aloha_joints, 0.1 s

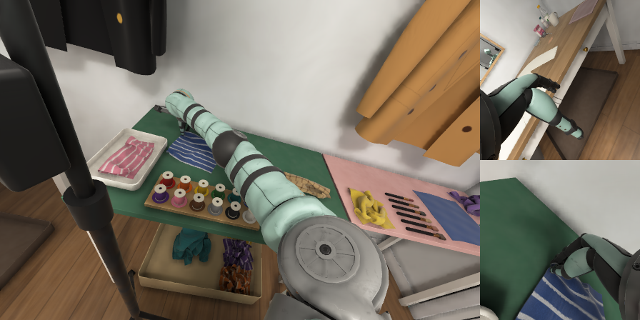R joints 79 51 -39 27 57 -76 85, 713 -554 20, 4 3 -100, 40 -92 -1, 0, tips 11 30 105, 18 40 105, 2 39 105. L joints 90 63 -55 95 88 -97 90, 666 220 168, 0 0 -100, -99 -16 0, 81, tips 13 10 103, 18 -89 104, 3 -89 105. Torso joints 112. Base. Head -55 30. Camera 213 -75 499, 31 -71 -63, -78 -57 26
[1.573, 1.103, -0.967, 1.658, 1.527, -1.698, 1.576, 1.00, 0.013, 0.010, 0.103, 0.018, -0.089, 0.104, 0.003, -0.089, 0.105, 1.378, 0.895, -0.683, 0.470, 0.990, -1.333, 1.489, 0.00, 0.011, 0.030, 0.105, 0.018, 0.040, 0.105, 0.002, 0.039, 0.105, 0.112, 0.000, 0.000, 0.000, -0.961, 0.522]

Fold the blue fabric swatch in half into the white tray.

[1.573, 1.103, -0.967, 1.658, 1.527, -1.698, 1.576, 1.00, 0.013, 0.010, 0.103, 0.018, -0.089, 0.104, 0.003, -0.089, 0.105, 1.356, 0.915, -0.672, 0.521, 1.002, -1.355, 1.512, 0.00, 0.015, 0.052, 0.096, 0.016, 0.026, 0.098, 0.004, 0.034, 0.102, 0.112, 0.000, 0.000, 0.000, -0.961, 0.523]
